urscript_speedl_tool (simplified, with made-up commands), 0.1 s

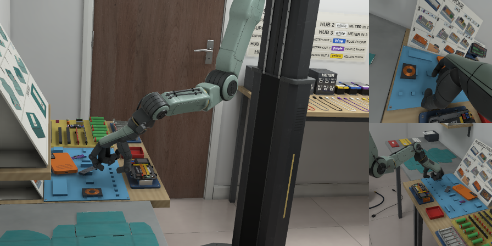R -181 658 1562, -1 99 -11, -97 1 23, 25, tips 22 26 129, 22 87 130, 8 52 89, -13 48 79. Camera 705, 3 29 96, 100 -9 0

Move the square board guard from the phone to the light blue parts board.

speedl(in_tool([-0.122, -0.029, -0.011, -0.08, 0.03, 0.68]), a=5)
rq_move(196)
set_thumb([0.000, 0.000, 0.000])
set_index([0.000, 0.000, 0.000])
set_middle([0.000, 0.000, 0.000])
set_ring([0.000, 0.000, 0.000])
